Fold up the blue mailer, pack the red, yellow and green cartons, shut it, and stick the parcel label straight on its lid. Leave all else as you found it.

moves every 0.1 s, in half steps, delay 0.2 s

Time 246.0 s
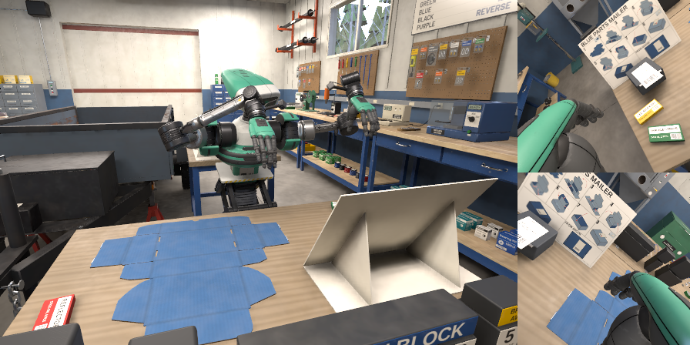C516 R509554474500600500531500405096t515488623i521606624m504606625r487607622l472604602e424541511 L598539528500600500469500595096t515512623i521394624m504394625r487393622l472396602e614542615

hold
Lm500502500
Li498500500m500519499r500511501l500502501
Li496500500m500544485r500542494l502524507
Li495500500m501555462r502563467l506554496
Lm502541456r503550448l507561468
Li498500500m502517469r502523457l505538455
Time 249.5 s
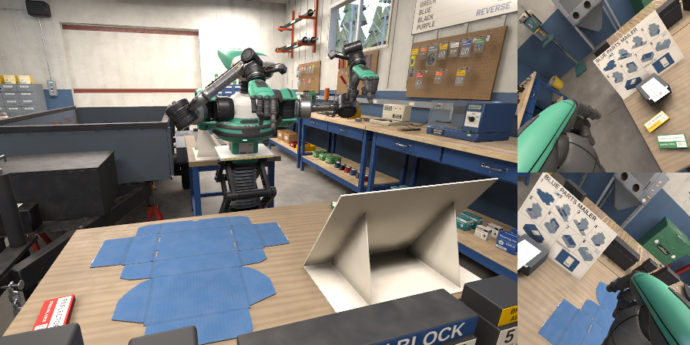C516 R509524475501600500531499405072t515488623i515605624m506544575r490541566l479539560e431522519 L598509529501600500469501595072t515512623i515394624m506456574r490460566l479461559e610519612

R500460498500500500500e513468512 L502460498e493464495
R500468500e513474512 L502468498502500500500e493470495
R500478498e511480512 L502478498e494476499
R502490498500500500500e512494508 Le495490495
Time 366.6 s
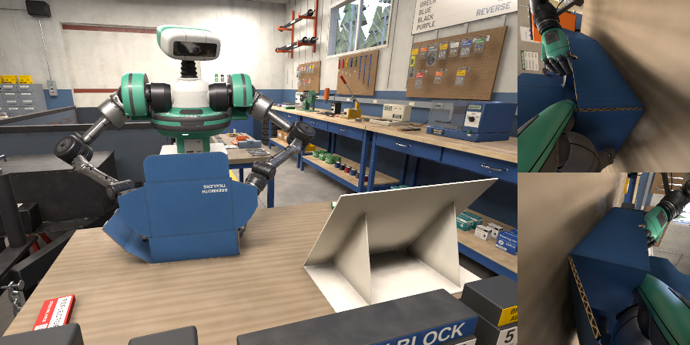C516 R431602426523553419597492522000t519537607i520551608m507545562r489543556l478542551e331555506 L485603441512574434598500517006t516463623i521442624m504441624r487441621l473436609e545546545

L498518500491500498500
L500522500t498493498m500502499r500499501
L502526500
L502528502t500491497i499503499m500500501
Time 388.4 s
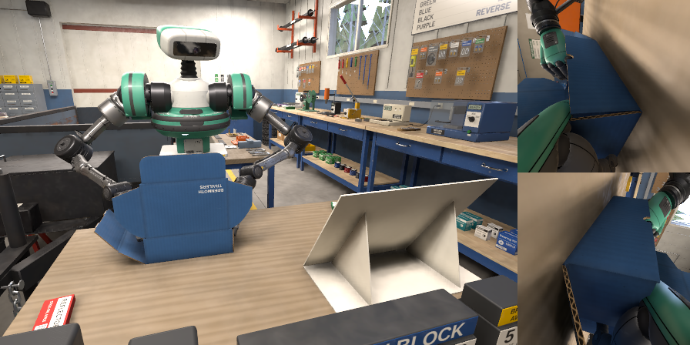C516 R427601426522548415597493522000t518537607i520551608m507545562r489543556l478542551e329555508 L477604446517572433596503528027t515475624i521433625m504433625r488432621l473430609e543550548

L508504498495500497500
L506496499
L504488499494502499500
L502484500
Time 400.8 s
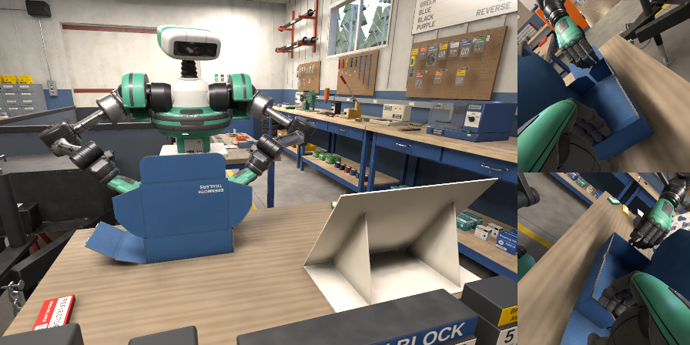C516 R414590443502600501598498518038t515519624i521573625m505572624r488575622l472577609e330541492 L482587452497600500596503528030t515475624i520431626m503431625r488430621l473428609e543539531

Rm499505502
Ri499502501
Li501495500
Ri499502501m499505503
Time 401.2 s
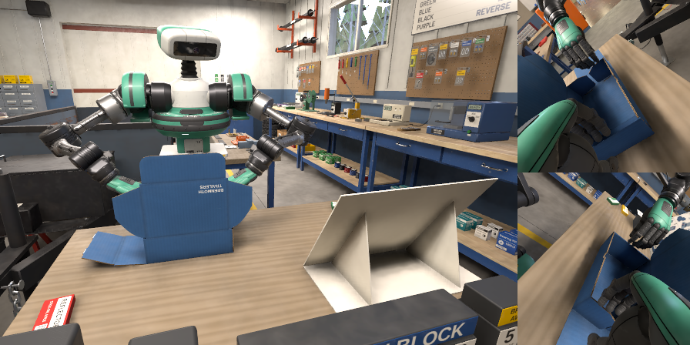C516 R414590443502600501598498518039t515519624i521573625m504573624r488575622l472577609e330542492 L482587452497600500596503528030t515475624i521431626m503431625r488430621l473428609e544539531

hold
Ri500502500m499505503
hold
Rm499506503
hold
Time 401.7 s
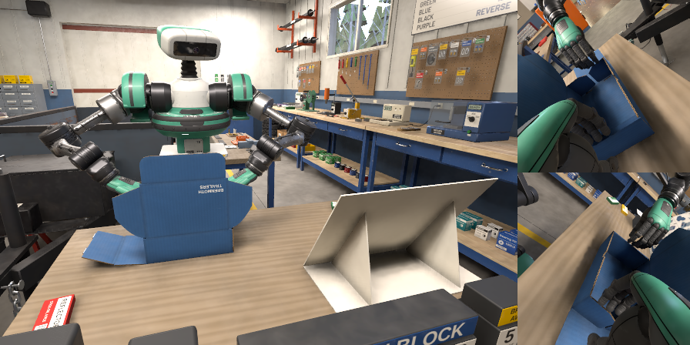C516 R414590443502600501598498518040t515519624i521575626m504573624r488575622l472577609e330542492 L482588452497600500596503528030t515475624i521430625m503431625r488430621l473428609e544539531

Rt500498501i500502500m500508504r500501500l500501500
R495504497501502504500t500496501i500504500m500512504r500504500l500504500 Li501496502
R495486497i500504499m500513503
R492470493502506500500t500498500i500502500
R492458489501510494500i500499500m500500499 Li500495501
R485460485501516487500m500494498
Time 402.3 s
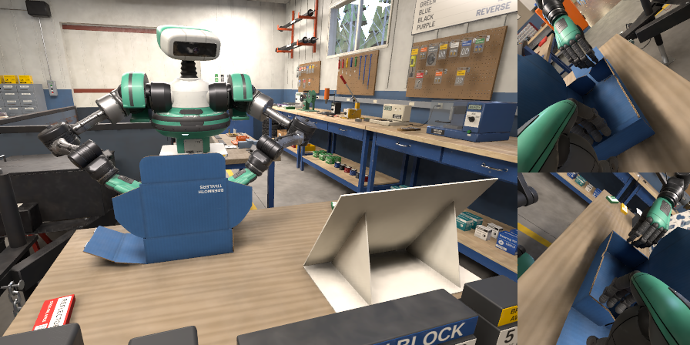C516 R413588442501600501599499517051t515516625i521579625m504584628r488579621l472581609e330541492 L482588452497600500596503528029t515475624i522431626m503431625r488430621l473428609e544539531

R477464480501520484500m500494498
R475468479500522482500m500496499
R477472480501520484500 Li499495501
R482478483501516485500
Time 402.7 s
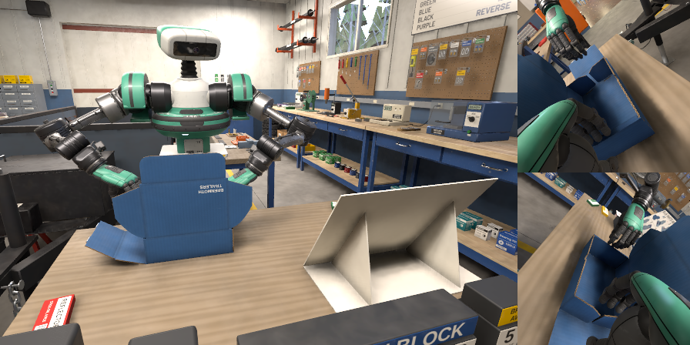C516 R409579438513599500599487502048t515516625i521578625m504579625r488579621l472581609e324537496 L482588452497600500596503528030t515475624i521431625m503431625r488430621l473428609e544539531

R487486488502512489500
R494494493
R499498496
R502500498500502500500
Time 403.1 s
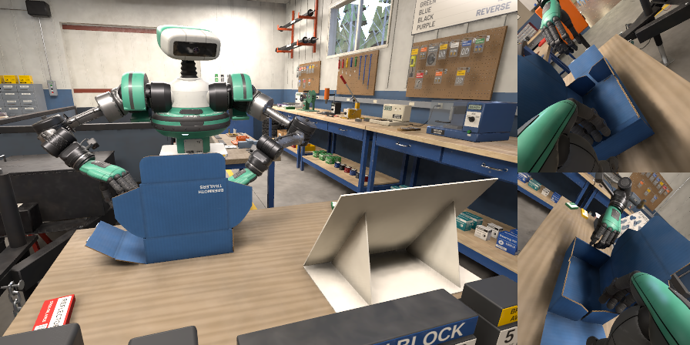C516 R406576436520598500598480493048t515515625i521578625m504578625r488579621l472581609e321534499 L482588452497600500596503528030t515475624i521431625m503431625r488430621l473428609e544539531

hold
R500502498500500500500
Li500494501
hold
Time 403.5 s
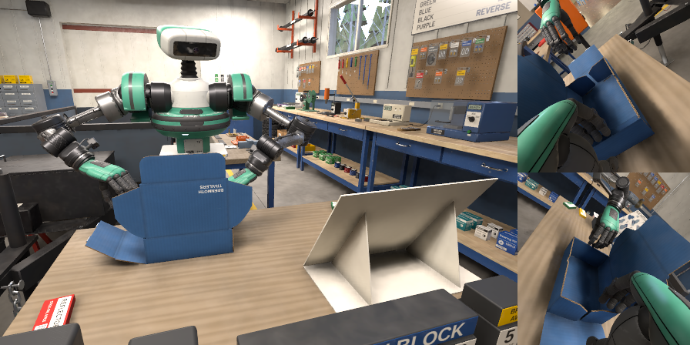C516 R406575436520598499598480493048t515515625i521578625m504578625r488579621l472581609e321534499 L482588452497600500596503528030t515475624i521431625m503431625r488430621l473428609e544539531

R472508492500504498500
R431518484499508496500
R405526477501512496500
R401528476501512496500e472466530 L500514500i500495501
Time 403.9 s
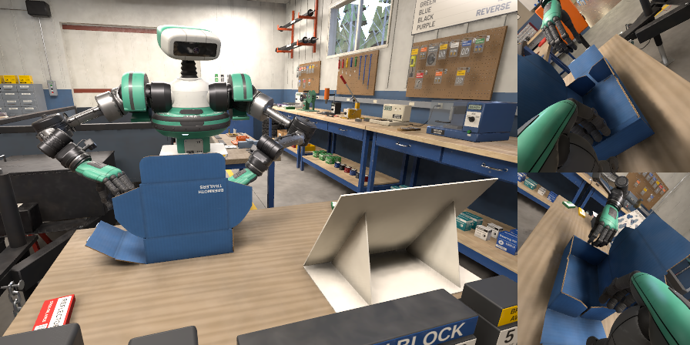C516 R400577434522598498597478490048t515516625i521578625m504578625r488579621l472581609e318532502 L482588452497600500596503528030t515475624i521430625m503431625r488430621l473428609e544539531

R409532476498512492500
R420536480498512488500
R438546486496510482500
R457554491495506477500
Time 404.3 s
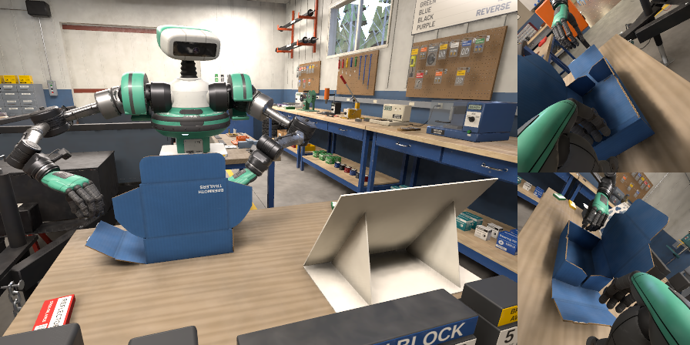C516 R383583430526596496595473483048t515515625i521578625m504578625r488579621l472581609e314527507 L482588452497600500596503528030t515475624i521431625m503431625r488430621l473428609e544539531

R478556492496502472500
R493554495496496472500
R504544497496494480500
R508528498498492488500
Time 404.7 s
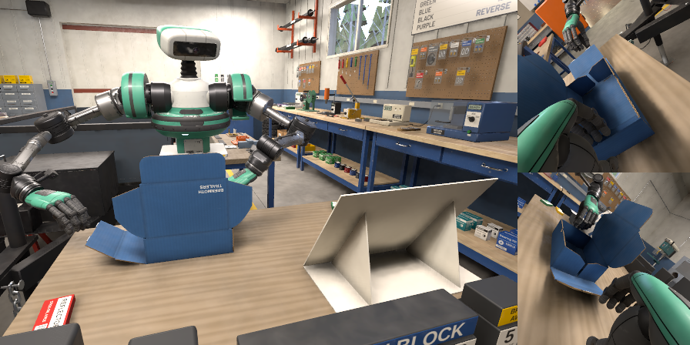C516 R375593429543590492588456480048t515515625i521578625m504578625r488579621l472581609e315533510 L482588452497600500596503528030t515475624i521431625m503431625r488430621l473428609e544539531

R508514498499494494500
hold
hold
hold
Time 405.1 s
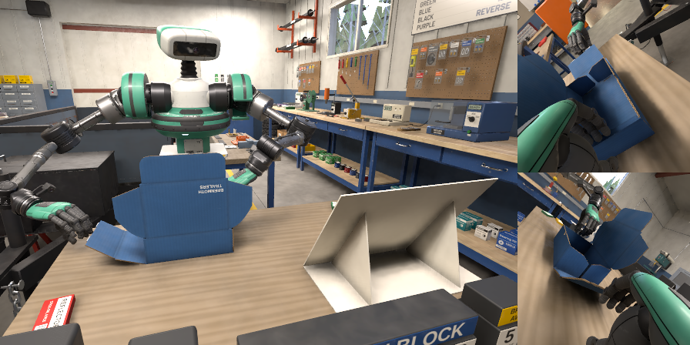C516 R377598429551586493584448485048t515515625i521578625m504578625r488579621l472581609e320542509 L482588452497600500596503528030t515475624i521431625m503431625r488430621l473428609e544539531

hold
hold
hold
R500500500 Li500494502
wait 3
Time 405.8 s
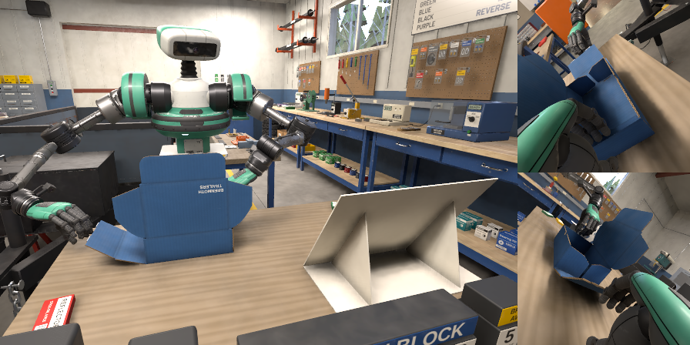C516 R377598429551586493585449485048t515515625i521578625m504578625r488579621l472581609e319542509 L482588452497600500596503528030t515475624i521431625m503431625r488430621l473428609e544539531

R518508500500498500500
R534514505500494498500
R542508508500492492500 Li500493501
R542496508499492484500e515518495
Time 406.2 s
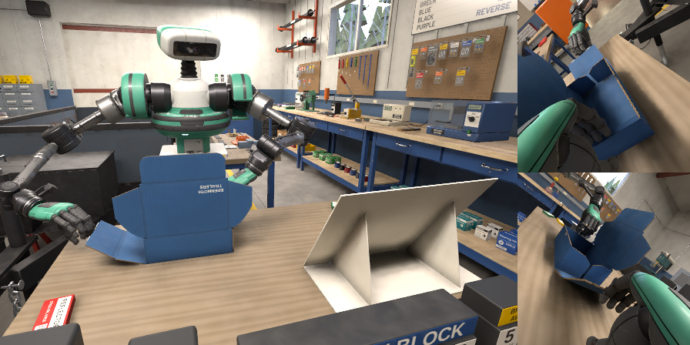C516 R380599429551586493585448487048t515515625i521578625m504578625r488579621l472581609e321544509 L482587452497600500596503528029t515475624i521431626m503431625r488430621l473428609e544539531

R544486505497492478500e517520494
R544478505499490476500e521522492 Li500493500
R546472507499488478500
R546468507499486484500
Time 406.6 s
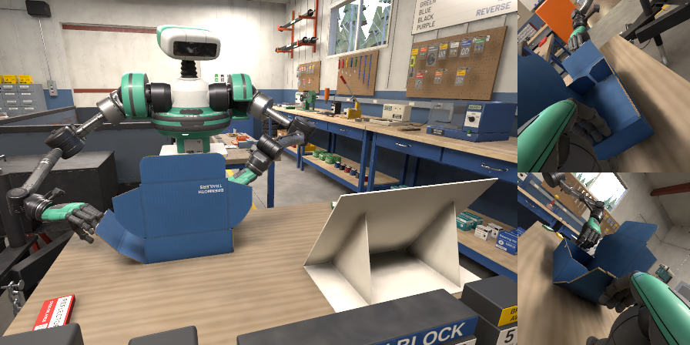C516 R390597431563577496577437493048t515515625i521578625m504578625r488579621l472581609e324548507 L482588452497600500596503528030t515475624i521431626m503431625r488430621l473428609e544539531

R549468508498488492500
R548468506499490496500 Lm501500500
R540474506502492500500 Li499494502
R527480505502494500500 Lm501500501
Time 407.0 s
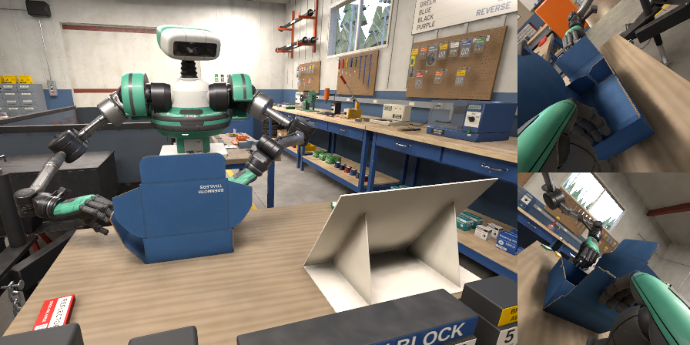C516 R400590433569572501572431500047t515515625i521578625m504578625r488579621l472581609e327550505 L482588452497600500596503528030t515475624i521430625m504431625r488430621l473428609e544539531

R515490501
hold
Lm499500500
hold
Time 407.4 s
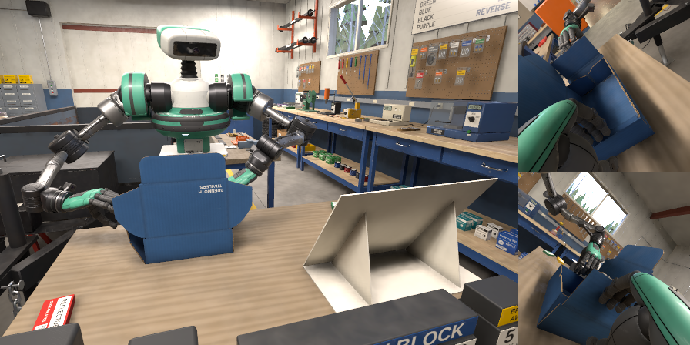C516 R404587434569572504572431501047t515515625i521578625m504578625r488579621l472581609e328550504 L482588452497600500596503528030t515475624i521431625m505431626r488430621l473428609e544539531

R504500499
R523496503500496500500
R546494507500492498500
R557494507500486498500e524508477
R557496507500482500500i500501500 Li500494501
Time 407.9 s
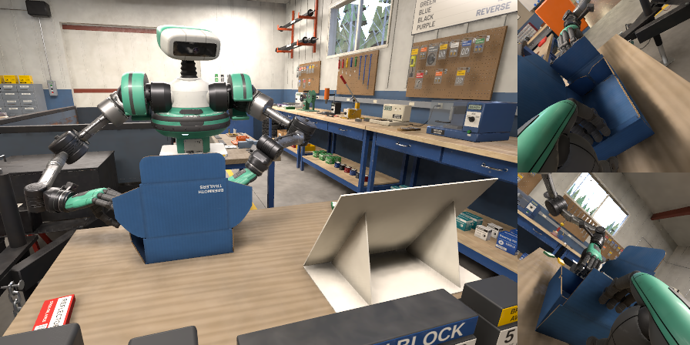C516 R408586435570571505571430503047t515515625i521577625m504578625r488579621l472581609e330551503 L482588452497600500596503528029t515475624i521431625m504431625r488430621l473428609e544539531

R552504506500480502500
R548512504499482506500
R542518504497490515500i501502500
R534522505495496524500 Lm501499500
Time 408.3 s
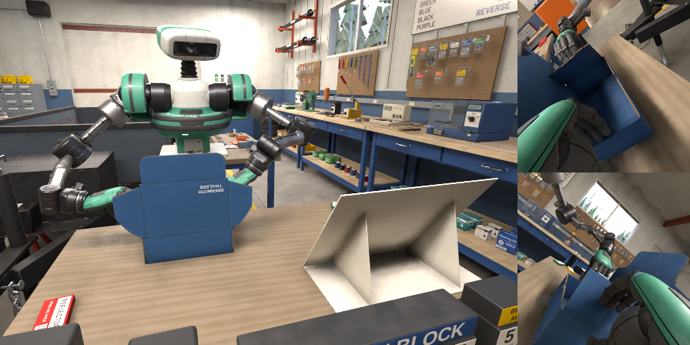C516 R419587437567572515571431513047t515515625i521576625m504578625r488579621l472581609e337553497 L482588452497600500596503528029t515475624i521431625m504431625r488430621l473428609e544539531

R526526505494498532500i501503500
R519526502493500536500i500500501
R513526501491500537500i499499500m500502501
R508524500493500534500 Li500494502
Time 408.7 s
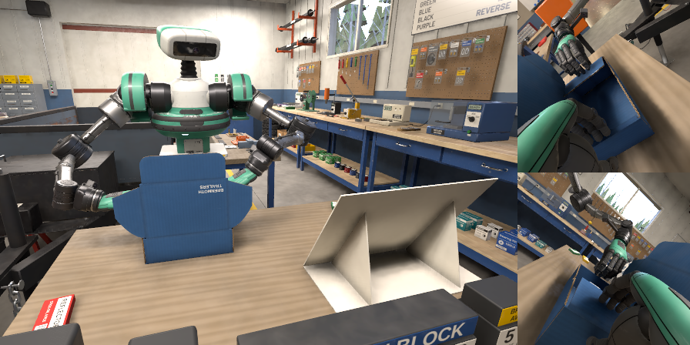C516 R424592438550585513584448517048t515515625i522579625m504578625r488579621l472581609e338551494 L482588452497600500596503528030t515475624i521431625m505430625r488430621l473428609e544539531

R504518499495500527500
R504514497494500520500e497484486 Lm499500500
R510514490490502519500 Le502496498
R519516482484504524500t500503500r500497500l500498500
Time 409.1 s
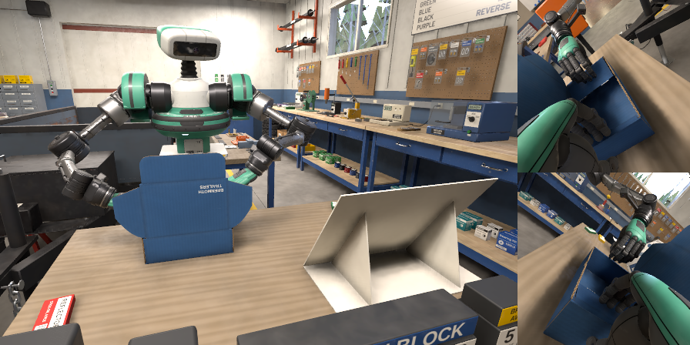C516 R425596438532594508592467520048t515515625i521578625m504579626r488579621l472581609e337548491 L482587452497600500596503528030t515475624i521431626m504430625r488430621l473428609e544539531

R518516478483504526500t501506499i500497500m500498499r500494500l500494500
R512518481485502526500t501508499i500496500m500497499
R508520480487500527500t500507499 Li500493501
R508522480488500529500t499506499i500496500m500498500r500498500l500498500
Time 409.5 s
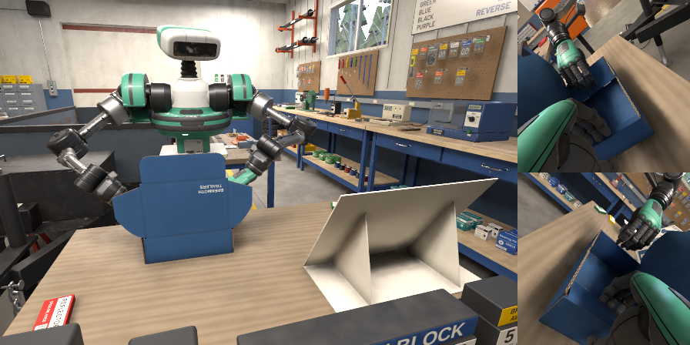C516 R427599435517598498596483520045t516518624i521578625m504579625r488575622l472577609e339546488 L482587452497600500596503528030t515475624i521431626m504430625r488430621l473428609e544538530

R508522478488500529500t499507499i500496500m500498500r500498500l500498500
R507520482489500527500t499508499i500495499m500497500r500498500l500498500 Li501493500
R501516487492500520500t499509499i500494499m500497500r500498500l500498500
R499514494497500513500t499509499i500494499m500497500r500498500l500498500
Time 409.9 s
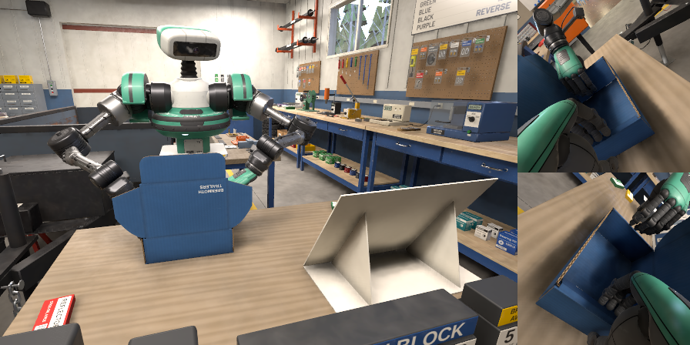C516 R427603431495599489597508521037t516522624i521574625m504575625r488572621l472574609e345544482 L482588452497600500596503528030t515475624i521431626m504430625r488430621l473428609e544538530

R495510495498500502500t499510498i500494500m500497500r500498500l500498500 Li500494501
R493506497501500494500t500511498i500494500m500496500r500497500l500497500
R489502498505498483500t500512497i499494499m500496499r500497500l500497500 Lm501500500
R489498498507498474500t501512497i499492498m500496499r500497500l500497500
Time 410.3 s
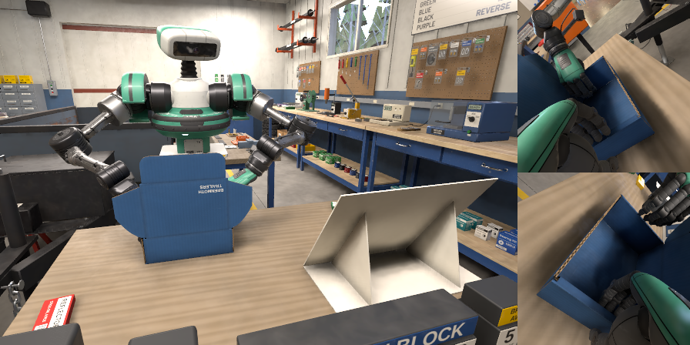C516 R426605430491599487597512521027t515528623i521569625m504571625r488569621l472571609e346544482 L482588452497600500596503528030t515475624i521430625m504431625r488430621l473428609e544538530

R489498496508500470500t501512497i500490498m500496499r500497500l500497500
R487496497508502468500m500495499r500497499 Li499495502
R487496495508502468500t501512497i500489497m500495499r500496499
R487498495506500468500t502513497i499488497m500494499r500495499l500499500
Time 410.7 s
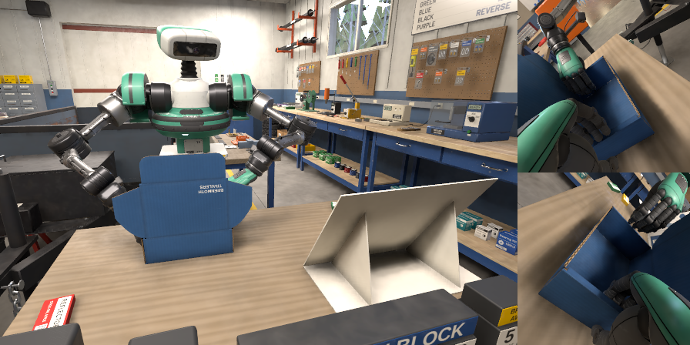C516 R425605430511599492597491521022t515531623i521568625m504569624r488568622l472567609e342547486 L482588452497600500596503528030t515475624i521430625m505431625r488430621l473428609e544538530

R489498494505500474500t502514496i499487496l500498500 Lm499500500
R491498494504502481500t502516495i499486496m500493498r500494498l501498500
Rt502517495i499485496m500492498 Li500497501
Rt502518494r501494498l501497499 Li500498500
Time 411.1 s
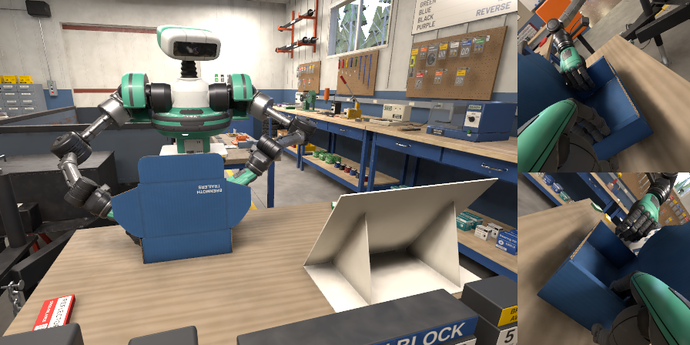C516 R424604429529596496594472520020t515532623i521567625m504568625r487568622l472568610e341550489 L482588452497600500596503528031t515475624i521428626m504431625r488430621l473428609e544538530

Rt502519494i499486496m501493498 Li501499500
Rt502520493i500486496m501493498
Rt502521492r500496499l500498500 Li501500501
Rt502522491i500486495m500493497r500496499
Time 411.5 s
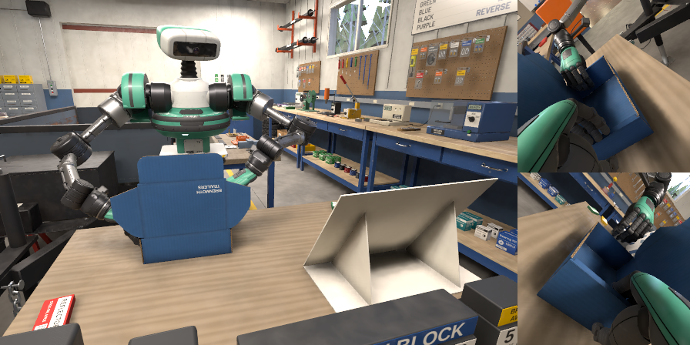C516 R423604429530595496594471520014t515534623i521563625m504564625r488565621l473566609e341550490 L482588451497600500596503528031t515475624i521428626m504431625r488430621l473428609e544538530

Rt502523491i499486495m500493497r500496499 Li500501500
Rt502524490i499485494m500493497r500495499l500497500
hold
Rt503526489i499485494m500493497r500495499l500496499
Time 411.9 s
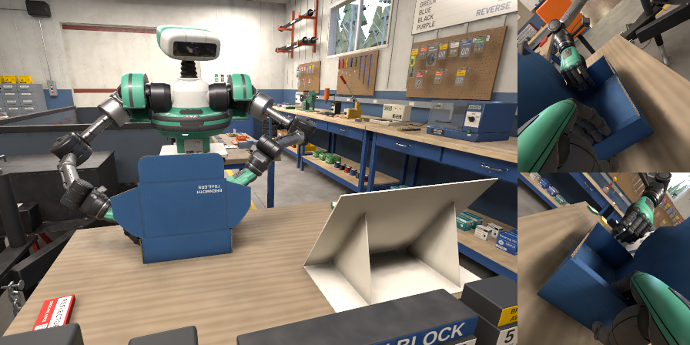C516 R423604429530595495594471520011t515536623i521560624m504562624r488564621l472566609e340550490 L482588451497600500596503528030t515475624i521430625m504431625r488430621l473428609e544538530

Rt503526489m500493498l500496499 Li500500501
Rt503527488i499486495r501495499 Li500500501
Rt503527487i499487495m500494498r500497499l501496500
R502500502502500498500t503528487i499486495m500493498
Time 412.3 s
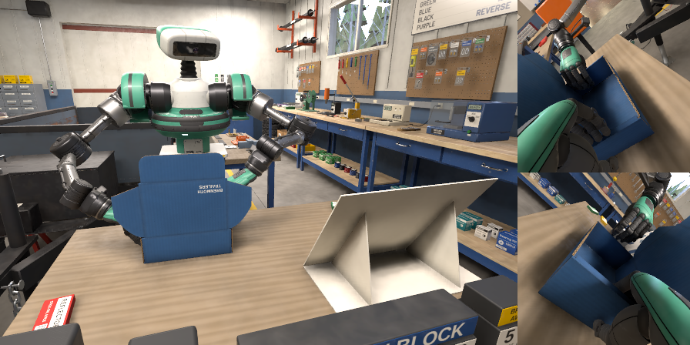C516 R423604429530595495594471520005t515538622i521557623m504559623r488561621l472565609e340550490 L482588451497600500596503528030t515475624i521431625m504431625r488430621l473428609e544538530

R498500500502502489500r500497499
R494500501504502481500l501495499
R492500500505502476500t503529486m501494497
R493498495505504474500
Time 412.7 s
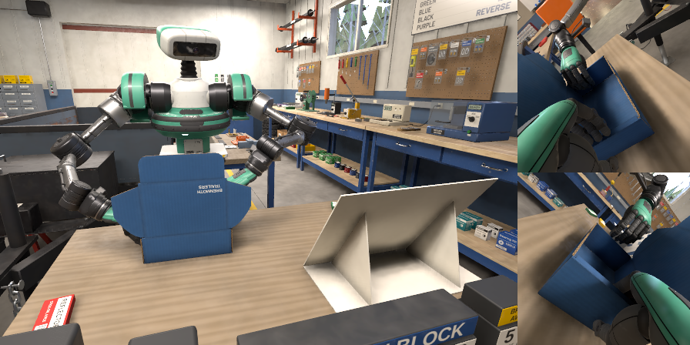C516 R423604429534594496592467520004t515537623i522556624m504558624r487560621l472565609e340550490 L482588451497600500596503528030t515475624i521430626m504431625r488430621l473428609e544538530

R493498495505504474500l500495499
R492498493505504474500t503532485i498489495e504512509 Li501502500
R493498495505504476500
Li501503499
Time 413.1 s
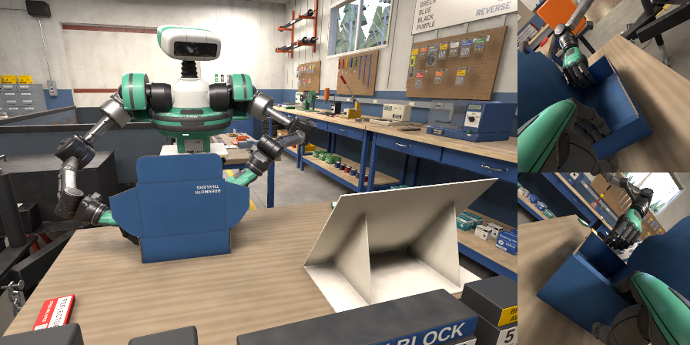C516 R423604430545589499588456519007t515534623i522555623m505556623r488559620l473566609e341553492 L482588451496600500596504528031t515475624i521428626m504431625r488430621l473428609e544538530

Rt504534485i499490497m500497498r500499500l500495499 Li501503499
R497500495
R497500495501504487500t504532486i500491497 Li501503500
R496500499497508496500t504529488i500492497m500498498l500496500
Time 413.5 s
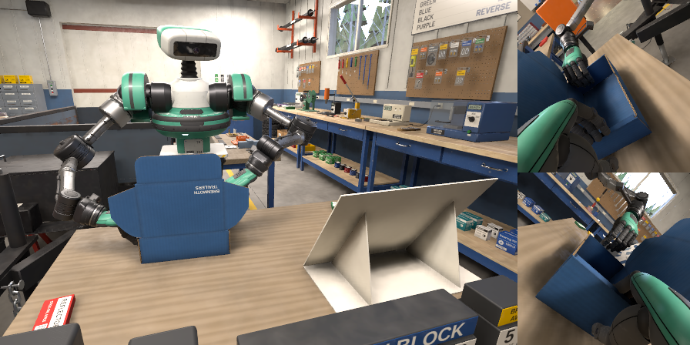C516 R422604430547588500587454518008t515534624i520556623m505556623r488559621l473567609e341553492 L482588451497600500596503528030t515475624i521431625m504431625r488430621l473428609e544538530

R495502503492512510500t503526490i500493498m500498499
R495502505485512517500t503524491i500495499
R501500504479510519500t502521493
R505502503475508519500t502518493 Li500501500
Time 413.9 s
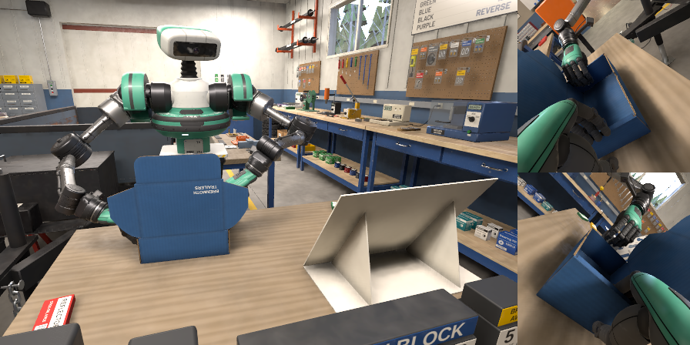C516 R421604430538592493592463516006t515536623i520557623m505558624r487560621l472567609e338551493 L482588451497600500596503528029t515475624i522431625m504431625r488430621l473428609e544539530

R505502505473506520500t501516494m500495498r501496499l501496499
R505504505472506520500
R505504505469506519500t501515494 Li500500501
R505506505466504513500i500493498m500494497r500496498 L500506502502500498500
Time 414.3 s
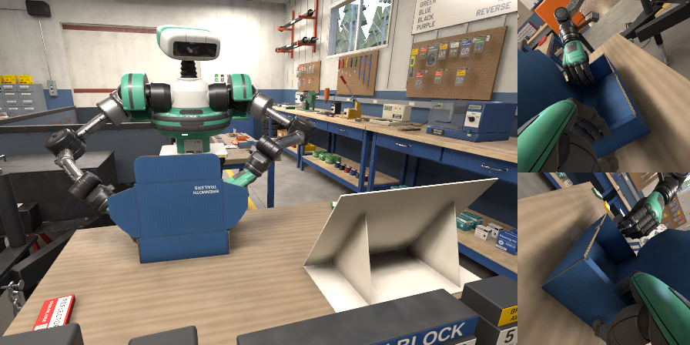C516 R421604430520594472597484517005t515538623i521557624m504559624r488560622l472563609e332546495 L482589452498600500596502528028t515475624i521433625m504431624r488430621l473428609e544539530

R503506505465504509500l500499500 Li499498501
R503506504464502505500l500501501 Lm501499501
R503508504466502503500 Li499496500
R501506504467500501500 Li500496500m501498501
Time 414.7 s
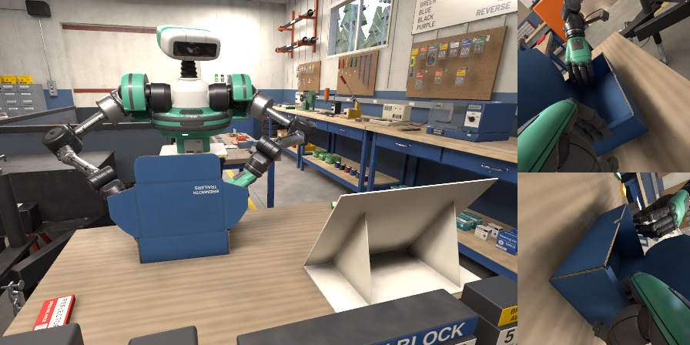C516 R421605430512585449598496517005t515537623i521556624m504558623r488559621l472562609e328545498 L482589452498600501596502528028t515475624i521433626m504432625r488430621l473428609e544539530

R501506504471500498500 Li500496500
R500508502477500497500 Li500496501m500498502
R500510502483500495500 Li500496501
R500514500489500498500 Li500495501
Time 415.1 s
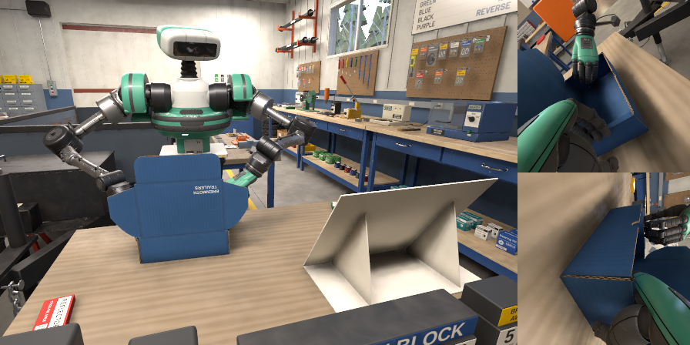C516 R422605430513573433599499517005t515537623i521556624m504557623r488558620l472563609e326546502 L482589452498600501596501528029t515475624i521432625m505432625r488430621l473428609e544539530

R500520500t500517494i499495498r500499500l500499500 Lm499497501
R500524500 Li501495500
R498524500t502520492i499493497m500498500r500500501
R498526500l500499500
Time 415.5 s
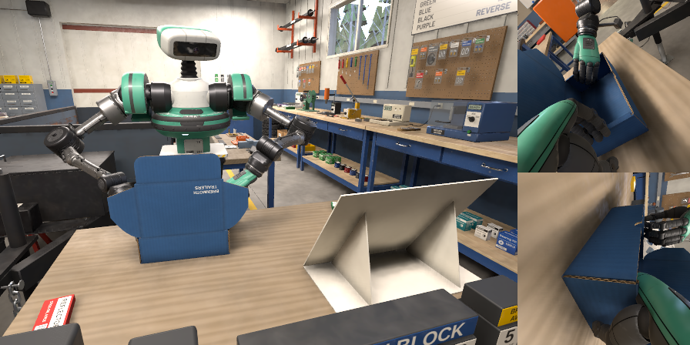C516 R422605430513572432599498517005t516536623i521556624m504557623r488558620l472563609e326547503 L482589452498600500596501528029t515475624i520432625m504431626r488430621l473428609e544538530

R498528500r500499500
Rr500498499 Li501496501
Rl500499500 Lm500497500
hold
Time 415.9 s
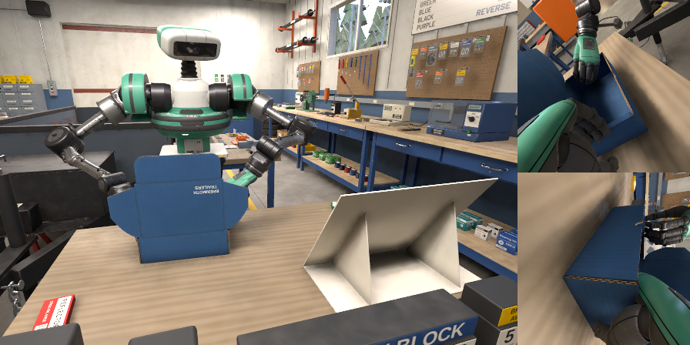C516 R422605430512572432599499516005t515537623i520556624m504557624r488558621l472562609e326547503 L482589452498600500596501528029t515475624i521431625m504431626r488430621l473428609e544538530

hold
Rt501511497i500496499m500499500r500499500 Lm500497501
Rt500501500i500499500m500499500r500499500
Rt500499500i500501500m500501500r500501500l500502500
R498526498t501499500i500502500m500502500r500502500l500503500 Li500496501
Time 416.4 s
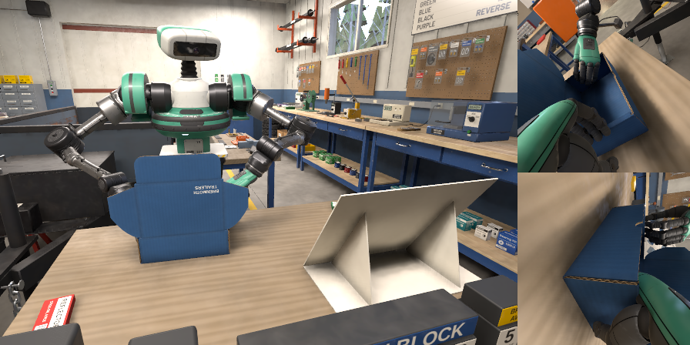C516 R422605430513572432599498517006t514536624i521556624m504557624r487558621l472561609e326547503 L482589452498600500596502528030t515475624i521431625m504430625r488430621l473428609e544538530

Rt501500499i500503500m500503500r500503500l500503500 Lm500498501
Rt501499499i500504500m500504500r500504500l500503500
Rt501494500i500508501m500507501r500508500l500507500 Li500496501
Rt501492500i500508501m500507501r500508500l500507500
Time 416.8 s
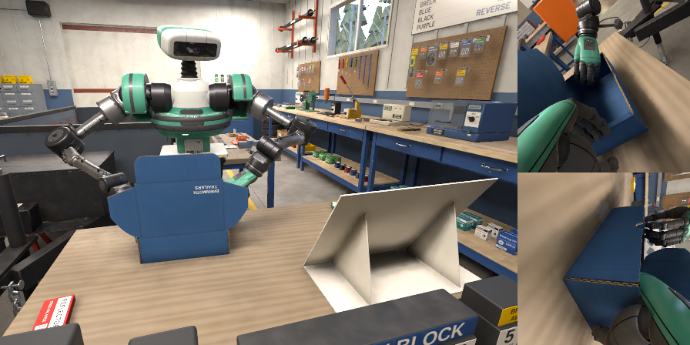C516 R422605430513572432599498517011t514532624i521558624m504559624r487560621l472564609e326547503 L482589452498600500596502528030t515475624i521431625m504430625r488430621l473428609e544538530

Ri500506501m500506501
Rt500497501i500503501r500502501 Lm500499500
R493520497i500502500 Li499496501
R493510497t500501500
